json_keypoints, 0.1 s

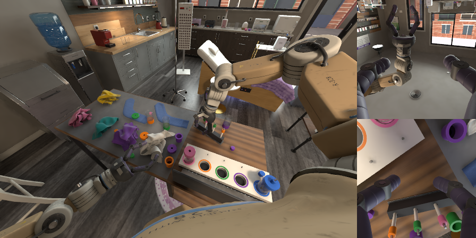R 417 -282 1018, 6 13 -99, 98 16 8, 42, tips 0 -29 146, 0 29 146. L 356 0 1076, 35 -94 0, 94 35 0, 69, tips 0 43 146, 0 -42 147. Base. Head -22 46. Camera 79 -11 1514, 65 -27 -71, -38 -93 1
{"right": {"points": [409.7, -297.8, 1136.6, 386.9, -287.2, 1015.3, 447.7, -277.3, 1020.4], "thumb": [0.0, -29.1, 145.6], "index": [0.0, 29.4, 146.4]}, "left": {"points": [313.1, 112.4, 1076.0, 397.3, 16.0, 1075.6, 313.9, -15.6, 1075.5], "thumb": [0.0, 43.4, 146.2], "index": [0.0, -42.4, 146.7]}, "base": [0.0, 0.0, 0.000], "head": [-0.385, 0.801]}

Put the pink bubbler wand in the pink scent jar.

{"right": {"points": [444.6, -354.5, 1137.3, 432.6, -328.1, 1018.4, 480.6, -334.5, 1022.0], "thumb": [0.0, -24.8, 145.1], "index": [0.0, 22.0, 145.4]}, "left": {"points": [312.8, 112.8, 1076.2, 397.1, 16.5, 1076.0, 313.4, -15.2, 1075.9], "thumb": [0.0, 44.0, 146.1], "index": [0.0, -42.8, 146.7]}}
